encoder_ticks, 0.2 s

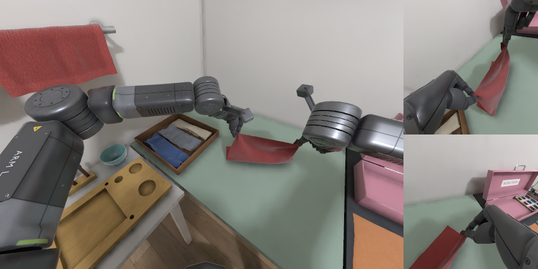R joints 109 48 -90 117 54 -105 141, 552 -240 931, 42 15 -89, 36 -93 1, 0, tips 14 42 125, 18 51 126, 6 45 63, -10 43 56, -22 42 51. L joints 114 26 -95 98 75 -54 46, 563 -21 932, 6 -10 -99, -81 57 -11, 0, tips 17 -39 125, 16 -52 126, 7 -45 63, -10 -43 56, -22 -42 51. Torso joints 174. Base. Head 12 32. Camera 171 17 1262, 73 17 -66, 20 -98 -4
3289,2589,1019,3379,2662,855,3648,0,14,42,125,18,51,126,6,45,63,-10,43,56,-22,42,51,3343,2348,965,3163,2899,1431,2568,0,17,-39,125,16,-52,126,7,-45,63,-10,-43,56,-22,-42,51,174,0,0,2048,2180,2407

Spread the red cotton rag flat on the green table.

3288,2590,1019,3379,2664,855,3646,0,17,65,116,21,29,115,6,45,63,-11,43,56,-21,41,52,3343,2348,965,3163,2900,1431,2566,0,17,-64,115,21,-28,115,7,-44,63,-10,-43,56,-21,-41,52,174,0,0,2048,2180,2407
